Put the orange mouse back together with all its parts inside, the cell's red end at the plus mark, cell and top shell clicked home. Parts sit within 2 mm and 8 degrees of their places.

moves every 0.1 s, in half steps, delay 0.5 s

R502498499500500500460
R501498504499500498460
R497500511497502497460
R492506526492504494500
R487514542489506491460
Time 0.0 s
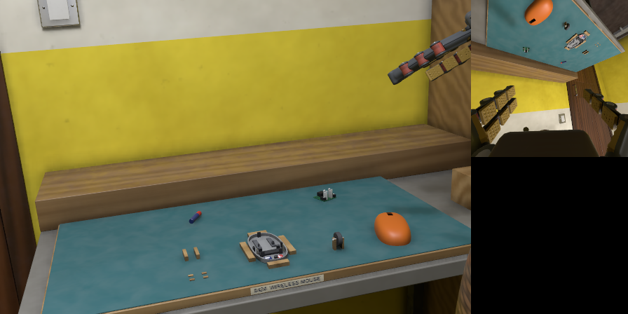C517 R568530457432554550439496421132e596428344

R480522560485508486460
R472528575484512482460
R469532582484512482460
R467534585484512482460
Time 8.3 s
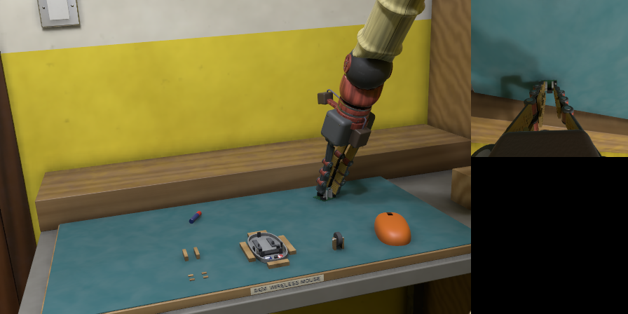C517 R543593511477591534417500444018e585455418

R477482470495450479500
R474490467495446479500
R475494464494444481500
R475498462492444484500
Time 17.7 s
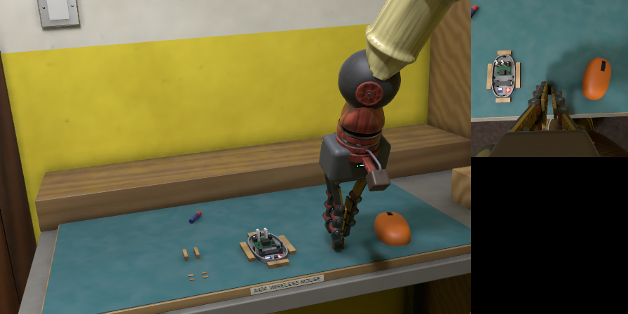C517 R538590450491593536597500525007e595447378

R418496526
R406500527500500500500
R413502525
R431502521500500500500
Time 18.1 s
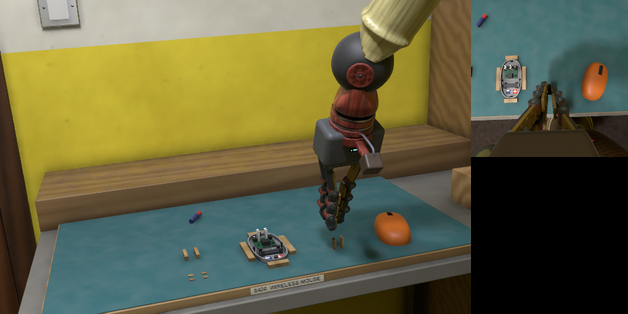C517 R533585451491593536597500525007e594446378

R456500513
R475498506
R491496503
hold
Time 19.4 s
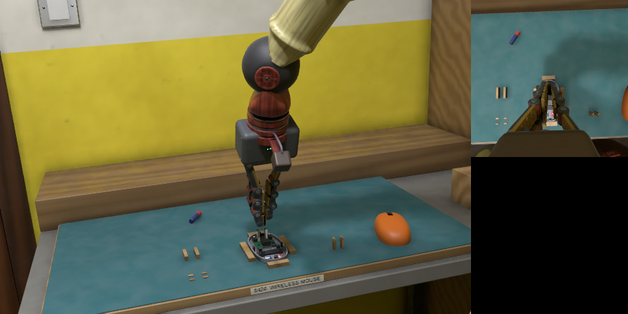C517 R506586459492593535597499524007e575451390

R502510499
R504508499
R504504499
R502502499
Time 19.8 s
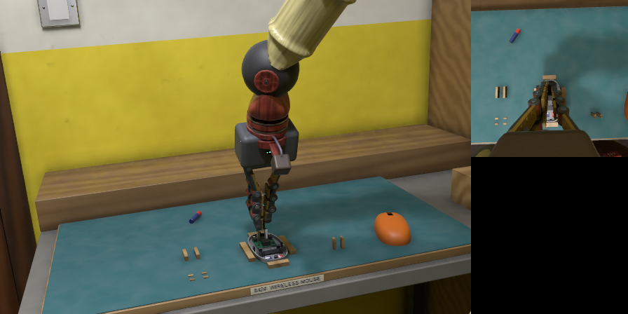C517 R506588459492594534597499525007e574452391

R502500499
hold
hold
R504498499500500500521
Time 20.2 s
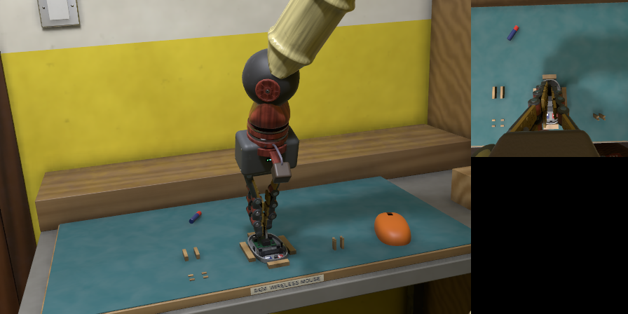C517 R506591459492594534597499525007e573453392

hold
hold
hold
R502496499
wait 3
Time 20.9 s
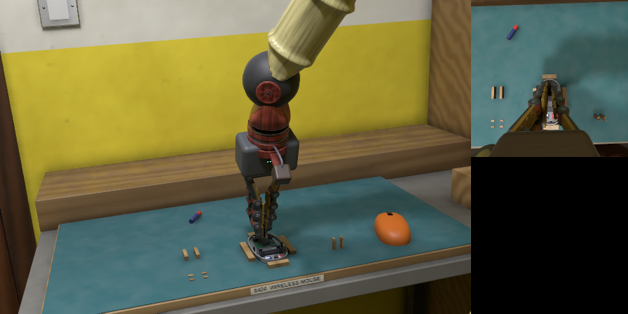C517 R506591459492594534597499525008e573453392

hold
hold
R502490499
R502482499
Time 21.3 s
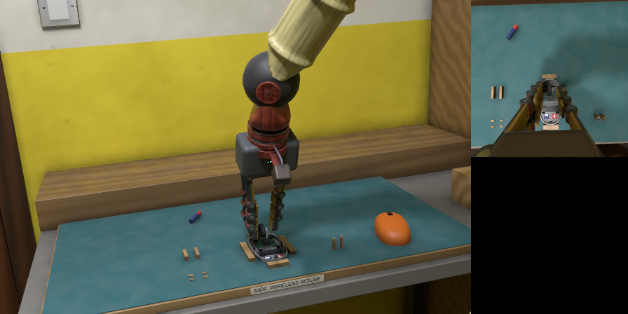C517 R506591459492594534597499525028e573453392

R502472499
R499468503498502501500
R489468512494508502500
R480470523492512503500
R468478536488518502500
R458484546484524503500
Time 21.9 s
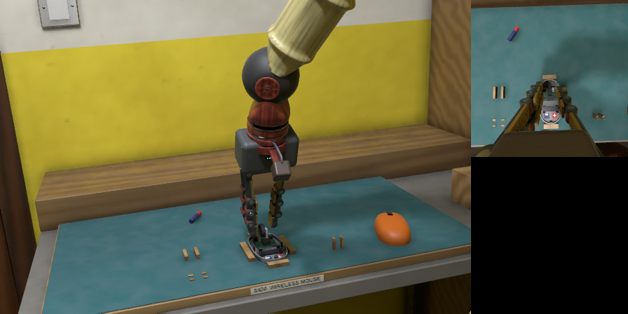C517 R506588459492594534597499525028e574452391

R451492555482526504500
R446494560482526504500
R445498563484526501500
R445504561484528501500
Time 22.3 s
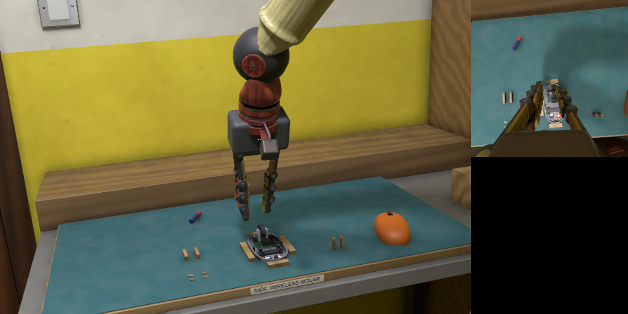C517 R501583464493595529599502517028e571451394

R446516558484528501500
R448526558485526501500
R456534551487524500500
R467534539490522501500
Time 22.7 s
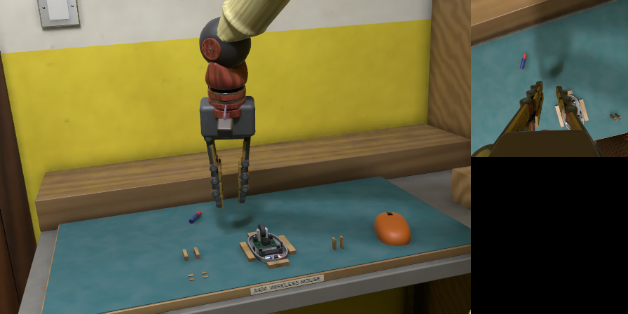C517 R489582477497599517600504496028e560458407

R479524526492516501500
R488512515496508501500
R496502506
hold
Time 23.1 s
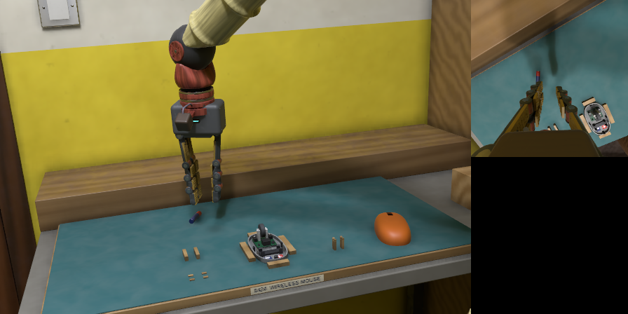C517 R477588489500600504597501476028e547471422

hold
R502496499500500500500
hold
R500502500
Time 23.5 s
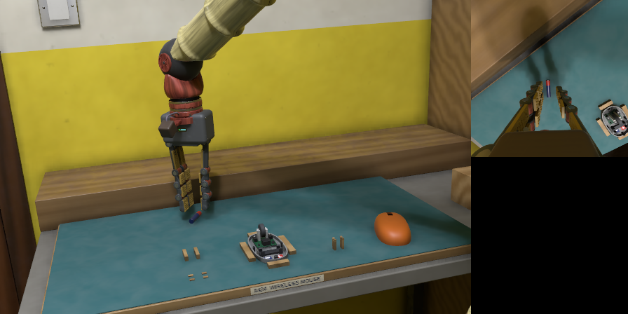C517 R473593493500600500595500469028e543477427

R499508498
R499512496
R499516496
R501514497
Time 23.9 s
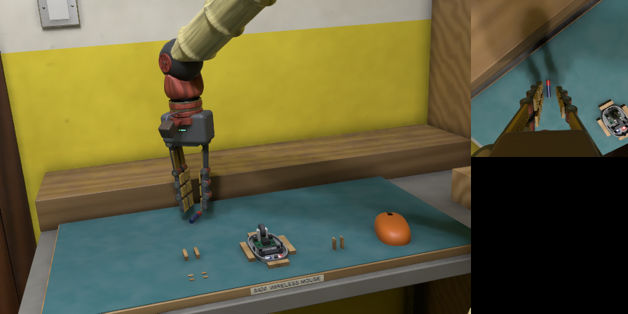C517 R473592493500600500595500469028e543478427

R504510499500500500480
R504504499
hold
hold
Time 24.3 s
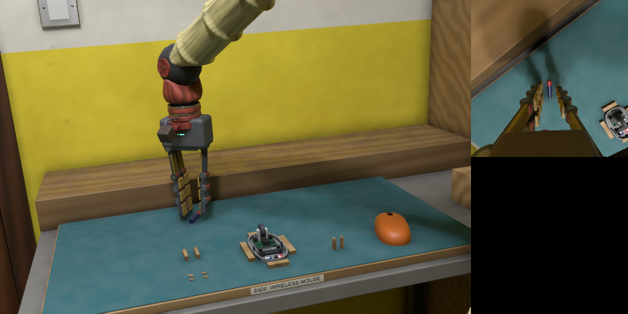C517 R472596493500600500595500469028e542479428

R502496499
hold
hold
hold
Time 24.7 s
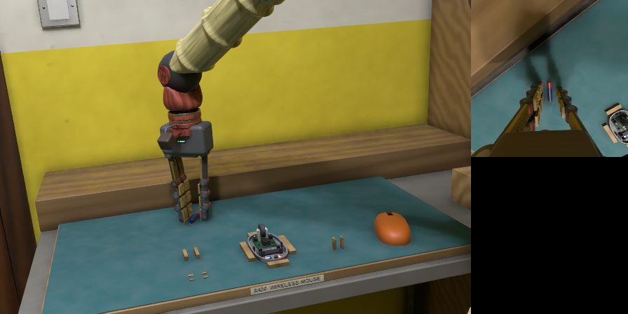C517 R472598493501600500595499469027e542480428

hold
R504486499501500502497
R503474497
R506460494501502502500
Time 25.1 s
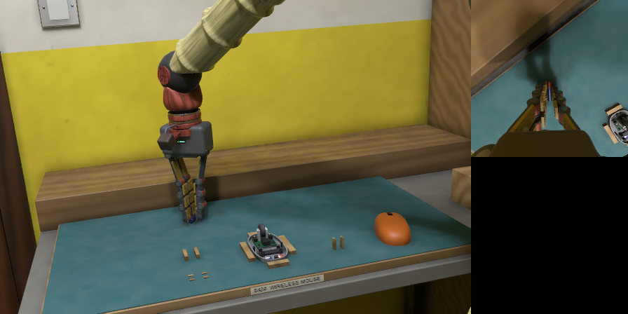C517 R472598493501600500595499469010e541480428

R511454488504506505500
R520450478508516512500
R530454465512524517500
R544466449517532524500
R553480438518536528500
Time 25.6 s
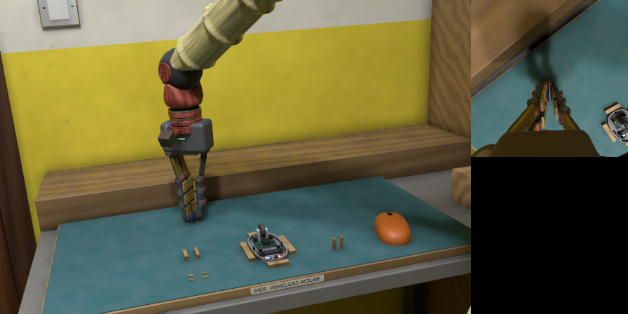C517 R473594492500600500595501468010e543477427

R559490430513538527500
R559496430506538525500
R557498432498538518500
R556498435490538508500
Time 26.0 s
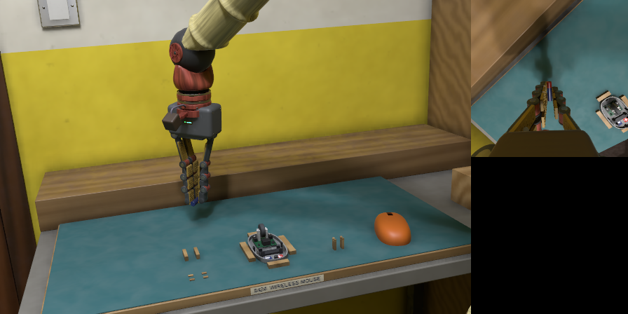C517 R477586487490599509589513456010e555464415

R554496435483538499500
R554498435476540491500
R551498439473540482500
R545502445471538478500
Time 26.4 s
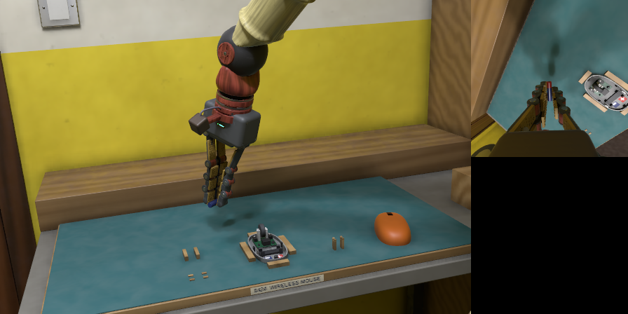C517 R490584472475594522568533435010e570453400

R536510456474532479500
R529520467479526482500
R519524481487516487500
R509524490494508494500
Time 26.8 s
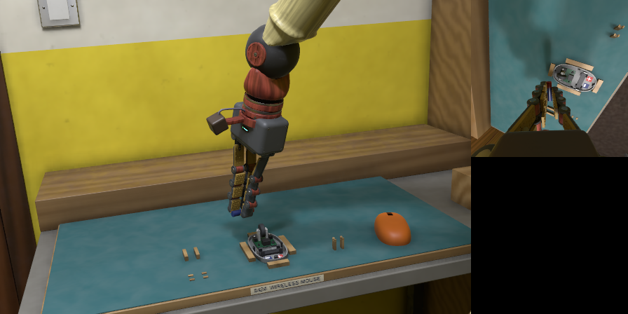C517 R501584458483597516546522414010e575450394

R504516494497502497500
R503510497
hold
hold
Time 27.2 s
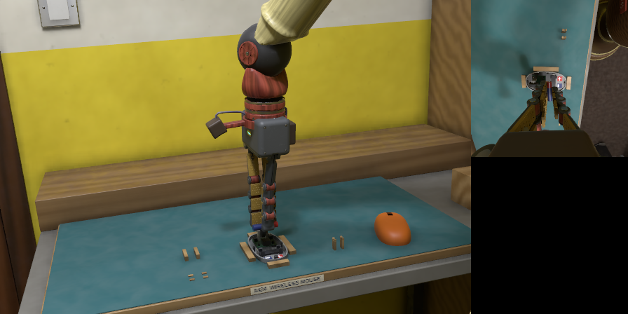C517 R508588450498600502527502404010e571452397

hold
R502498499
R503500501499502503500
R503504501
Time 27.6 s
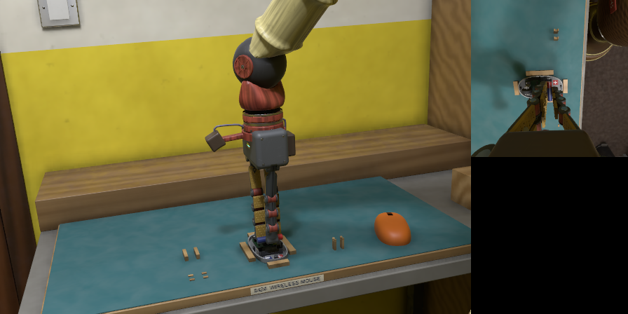C517 R508592449501600500525500403010e569453399

R503506501499500503500
R502506499
R502506499
R502504499
R502502499
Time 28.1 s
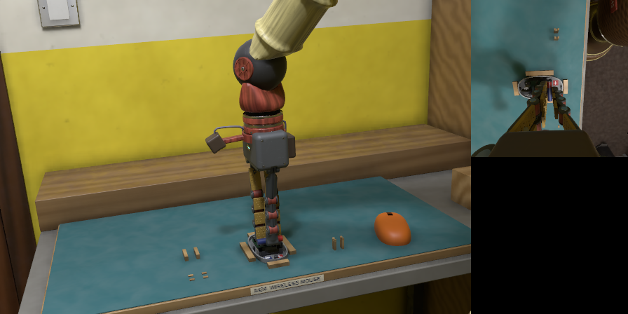C517 R508592449500600499524499403010e569453399

hold
hold
R504500499
R504496501
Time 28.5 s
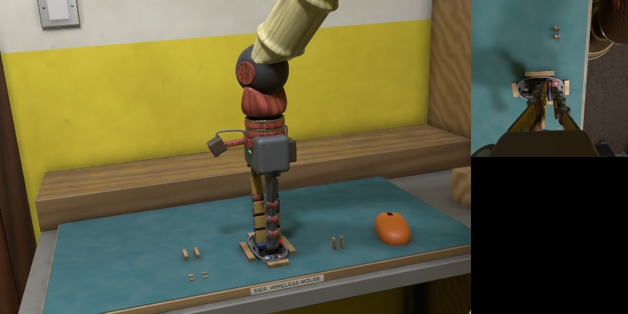C517 R508594449499600499525499403010e568454400

R504494501
R504492499
hold
R502498499
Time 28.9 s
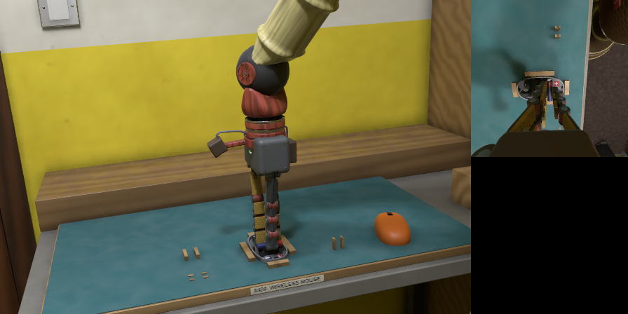C517 R508594449499600499525499403010e568454400

R502502499
R502502499
R502500499
R504500499
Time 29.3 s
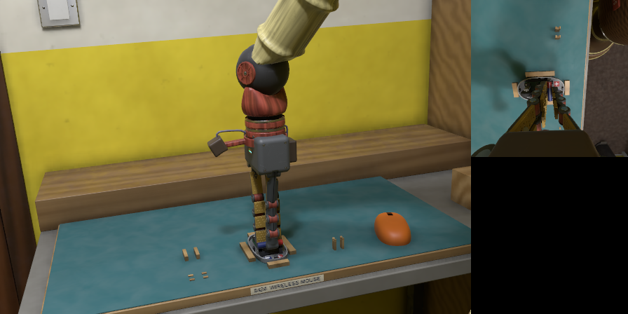C517 R508594449499600499525499403010e569454400

hold
hold
hold
hold
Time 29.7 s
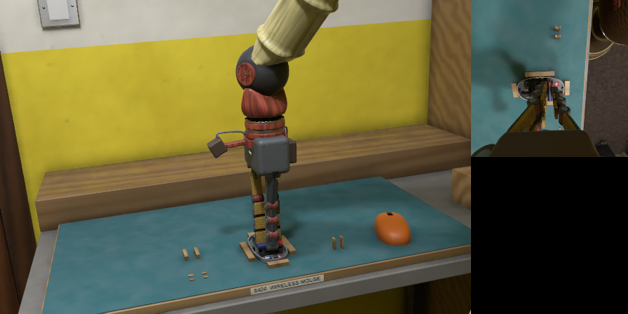C517 R508595449499600499525499403010e568454400

R502498499498500501508
Re489494510
hold
hold
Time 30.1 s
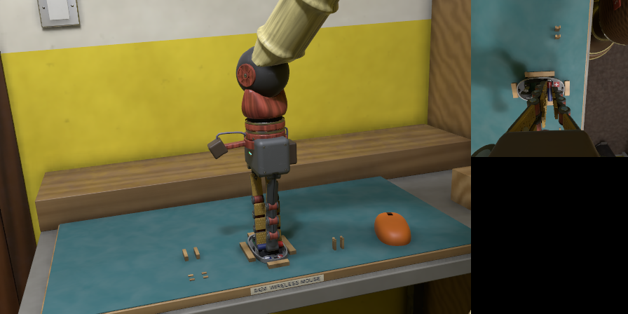C517 R508595449499600499525499403010e568454400

hold
hold
hold
hold
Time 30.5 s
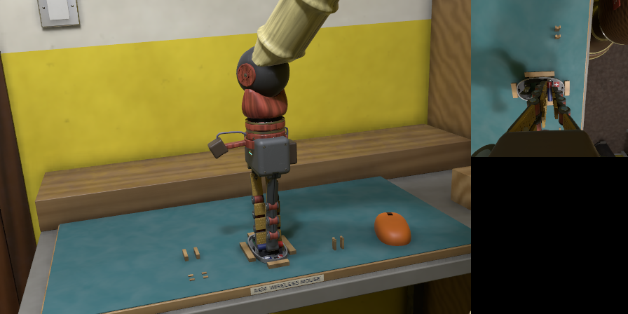C517 R508595449499600498525498403010e568454401

R502492499
R502486499
R501484497
R503486497
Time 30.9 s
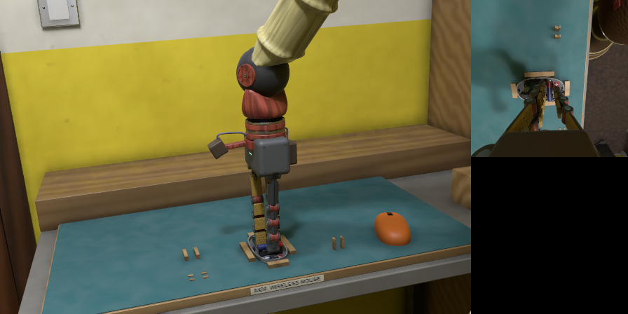C517 R508595449499600498525498403018e568454401

hold
R502494499
R502496499500500500482
hold
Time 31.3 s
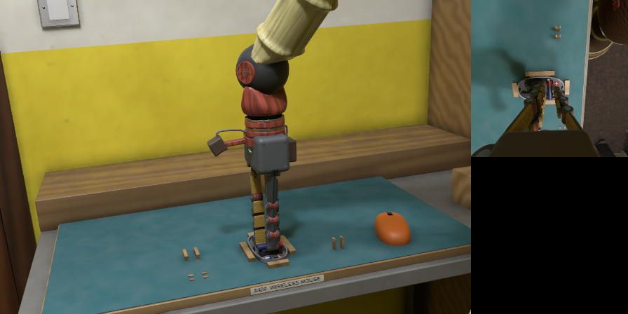C517 R508593449499600498525499403018e568453400

hold
hold
hold
hold
R502498499
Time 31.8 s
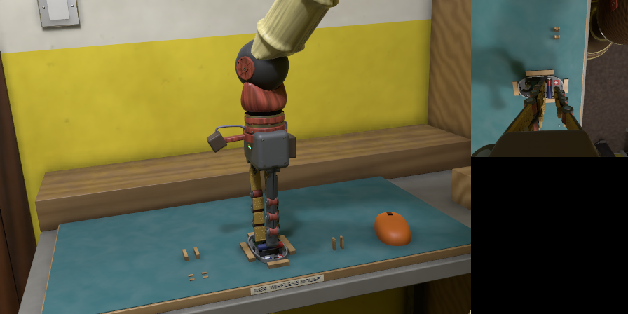C517 R508592449499600498525499403018e569453400

R502502499
R502504499
R504508499
R504510499
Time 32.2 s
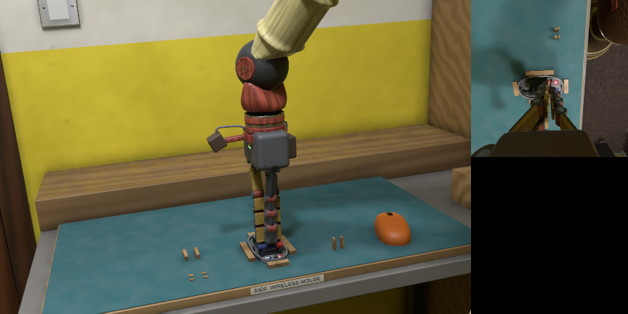C517 R508592449499600498525499403000e569453400

R504512499
R504512499
R504508499
R503506497
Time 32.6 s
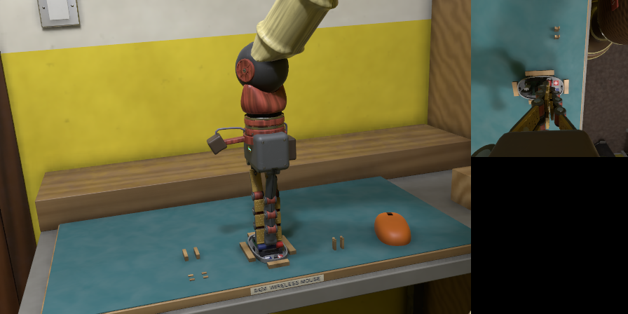C517 R508593449499600498525499403000e568453400

R503498497
R503490497
R503482497
R504476499
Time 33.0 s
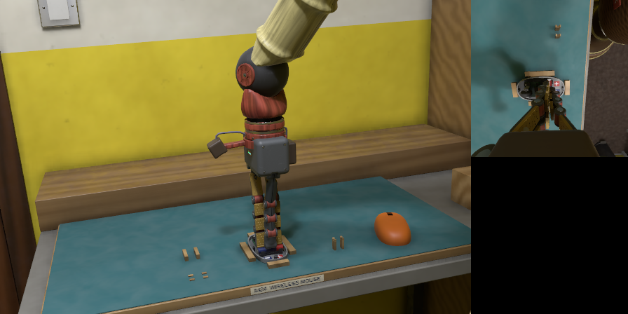C517 R508595449499600498525499403000e567454401

R504482499
hold
hold
hold
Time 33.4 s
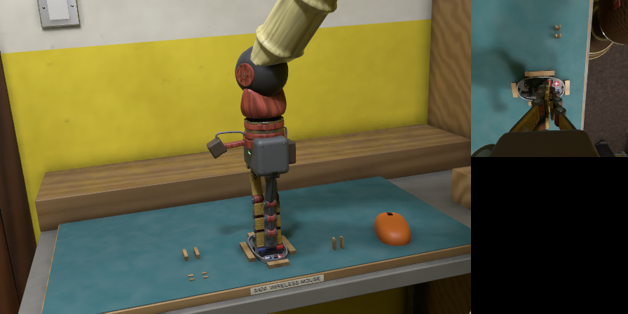C517 R508594449499600498525499403000e568453400

hold
R504488499
R504480499
R504472501
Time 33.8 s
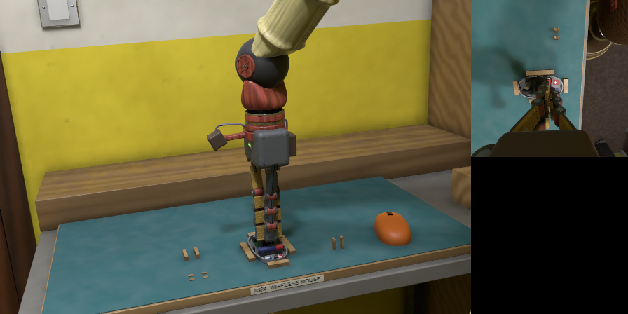C517 R508592449499600498525499403000e569452399

R509468501503496501540
R518466504504488501540
R534468506508478497540
R550476511511466496540
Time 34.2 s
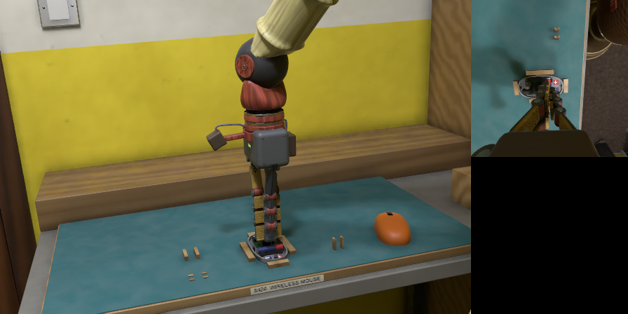C517 R508591449499600498525499403000e570452399

R564484514513458496540
R578492518515454495540
R585496520515452493540
R587496519516450490540
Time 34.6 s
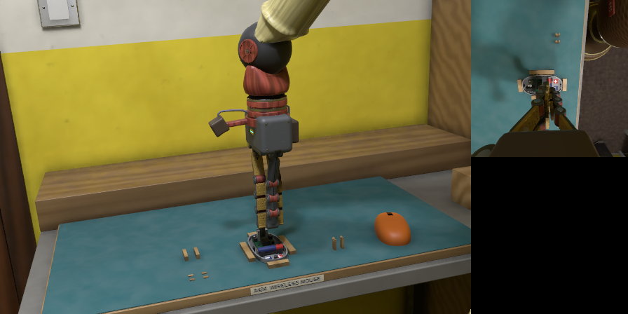C517 R511584450499600501531501405001e575449395

R587498519515450489540
R587500519516452486532
R587502521516452484500
R587508519516452484500
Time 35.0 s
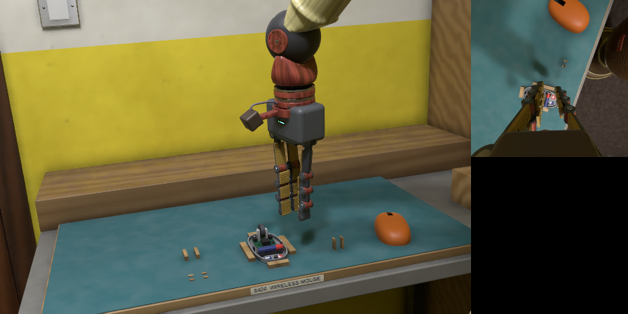C517 R525582454500599511559509420033e585446389

R584514518515454482500
R571518516513458483500
R555518513512464485500
R539512508509476489500
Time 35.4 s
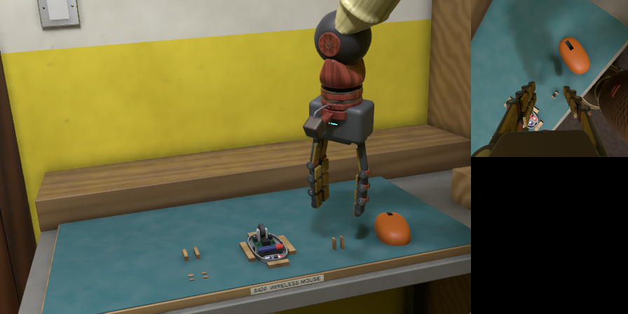C517 R544582459501597522585511448069e593444382

R525506504506486492500
R513500502
R506500498501498497500
hold
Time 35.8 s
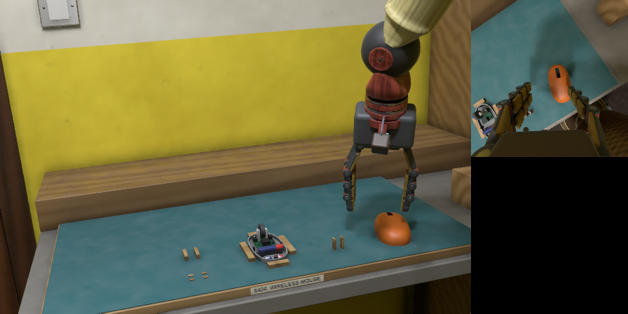C517 R560586463502594533598504480078e597445379

hold
R503504503
R504512505e490504520
R504522505e486506526
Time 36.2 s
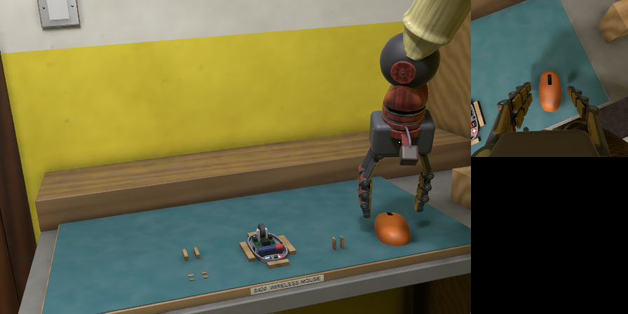C517 R564588464503593536599500490078e598445379

R501526504
R502524499
R501514497501500502471
R503508497
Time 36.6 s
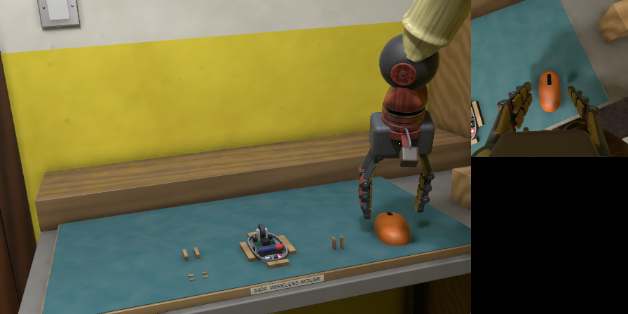C517 R564589464504593537600500490078e597446381

hold
R502500499
hold
hold
